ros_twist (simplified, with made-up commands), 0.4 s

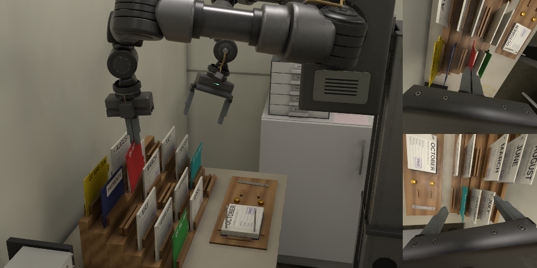R 422 -150 282, 27 21 -94, 87 37 34, 103. L 537 141 313, -8 -5 -100, -99 -12 8, 1. Base. Camera 101 1290 830, 21 -90 -38, -98 -22 0

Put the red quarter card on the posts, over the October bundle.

right_twist: {linear: {x: 0.008, y: 0.082, z: 0.037}, angular: {x: 0.15, y: -0.30, z: 0.36}}
right_gripper: {position: 0.110}
left_twist: {linear: {x: -0.013, y: -0.085, z: -0.009}, angular: {x: -0.24, y: 0.42, z: 0.49}}
left_gripper: {position: 0.000}
cmd_vel: {linear: {x: 0.000, y: 0.000}, angular: {z: 0.000}}
